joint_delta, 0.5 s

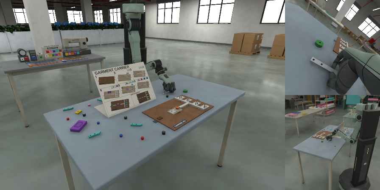R joints -32 5 109 5 -73 -6, 515 315 848, 5 5 -100, 78 62 7, 5, tips 22 38 128, 25 71 131, 8 54 76, -13 51 68. Torso joints 654. Base. Camera 1820 113 1387, -92 -2 -40, -2 100 0

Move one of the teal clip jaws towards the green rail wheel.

R518484582490435517508t500496500i499507499m500499512r500497511 B500500500
